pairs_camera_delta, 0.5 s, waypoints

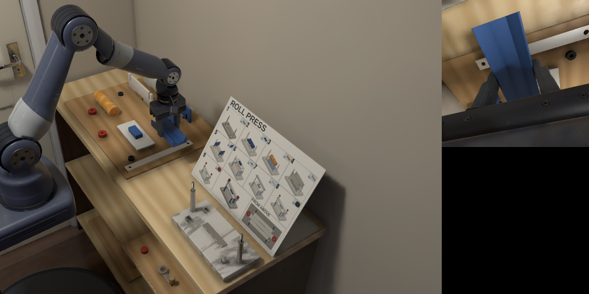R -176 -58 1636, -5 77 64, -81 34 -47, 53. Base. Camera 1122, 4 -77 -63

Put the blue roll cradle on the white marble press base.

position x=+68 y=+58 z=-163 rotation rx=-0.3 ry=+0.0 rz=-0.1 grip=-10 | base forward=+0 left=+0 turn_left=+0.0
